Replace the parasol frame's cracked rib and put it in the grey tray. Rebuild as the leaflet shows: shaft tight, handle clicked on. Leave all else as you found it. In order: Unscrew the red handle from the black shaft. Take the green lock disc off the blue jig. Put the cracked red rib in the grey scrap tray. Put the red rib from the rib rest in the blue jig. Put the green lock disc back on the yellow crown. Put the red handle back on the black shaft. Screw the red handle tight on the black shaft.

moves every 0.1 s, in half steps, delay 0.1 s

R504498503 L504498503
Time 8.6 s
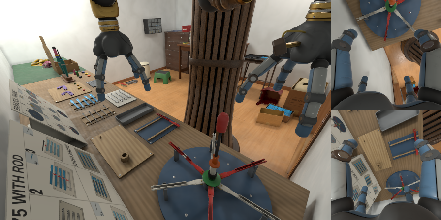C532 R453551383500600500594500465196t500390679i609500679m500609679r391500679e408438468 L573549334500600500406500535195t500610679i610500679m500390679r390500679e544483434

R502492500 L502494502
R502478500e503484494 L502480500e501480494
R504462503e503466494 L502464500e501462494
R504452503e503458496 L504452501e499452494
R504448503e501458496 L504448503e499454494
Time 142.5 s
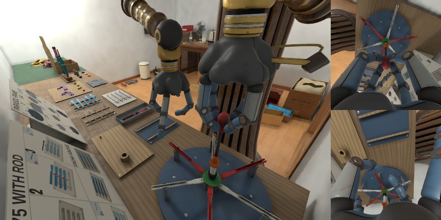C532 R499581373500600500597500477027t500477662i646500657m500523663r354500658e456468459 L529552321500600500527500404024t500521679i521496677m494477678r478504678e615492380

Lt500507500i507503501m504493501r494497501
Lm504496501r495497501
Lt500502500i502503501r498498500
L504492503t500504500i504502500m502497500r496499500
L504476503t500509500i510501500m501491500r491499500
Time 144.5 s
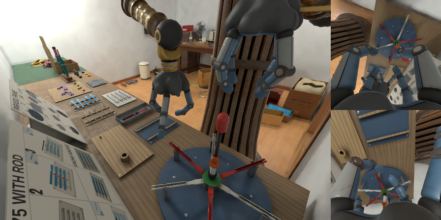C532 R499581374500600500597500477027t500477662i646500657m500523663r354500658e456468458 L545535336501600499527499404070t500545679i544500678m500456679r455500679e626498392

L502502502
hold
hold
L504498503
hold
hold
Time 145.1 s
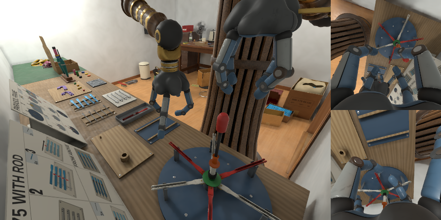C532 R499581373500600500597500477027t500477662i646500657m500523663r354500658e456468458 L544536336501600500527499404070t500545679i544500678m500456679r455500679e626498392

hold
hold
hold
hold
hold
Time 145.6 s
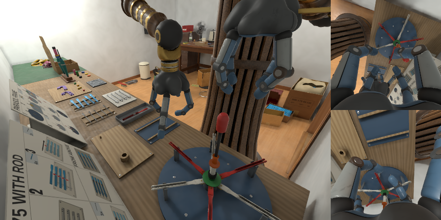C532 R499581373500600500597500477027t500477662i646500657m500523663r354500658e456468458 L544536336501600500527499404070t500545679i544500678m500456679r455500679e626498392

hold
hold
hold
hold
hold
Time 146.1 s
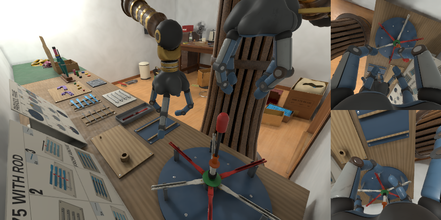C532 R499581374500600500597500477027t500477662i646500657m500523663r354500658e456468458 L544536336501600500527499404070t500545679i544500678m500456679r455500679e626498392

done
